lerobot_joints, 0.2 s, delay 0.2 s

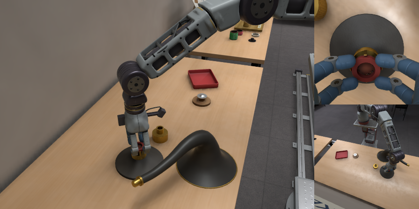R joints -39 75 48 -1 57 -87, 798 471 65, 0 -1 -100, -59 81 -1, 25, tips 18 -22 131, 18 20 131, -18 19 131, -18 -21 131. Torso joints 534. Camera 478 1095 677, 31 -78 -54, -93 -36 -2
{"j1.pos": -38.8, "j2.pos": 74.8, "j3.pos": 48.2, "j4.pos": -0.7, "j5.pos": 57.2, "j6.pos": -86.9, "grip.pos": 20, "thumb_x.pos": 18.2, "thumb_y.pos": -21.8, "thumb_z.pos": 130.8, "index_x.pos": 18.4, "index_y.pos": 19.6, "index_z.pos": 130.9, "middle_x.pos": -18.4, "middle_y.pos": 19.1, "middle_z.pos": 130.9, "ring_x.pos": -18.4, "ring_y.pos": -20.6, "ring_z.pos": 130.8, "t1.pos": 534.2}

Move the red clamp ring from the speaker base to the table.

{"j1.pos": -37.4, "j2.pos": 72.4, "j3.pos": 50.3, "j4.pos": -0.7, "j5.pos": 57.5, "j6.pos": -88.3, "grip.pos": 8, "thumb_x.pos": 18.0, "thumb_y.pos": -18.9, "thumb_z.pos": 129.5, "index_x.pos": 18.4, "index_y.pos": 14.6, "index_z.pos": 128.9, "middle_x.pos": -18.4, "middle_y.pos": 14.1, "middle_z.pos": 128.8, "ring_x.pos": -18.4, "ring_y.pos": -15.6, "ring_z.pos": 128.8, "t1.pos": 534.2}
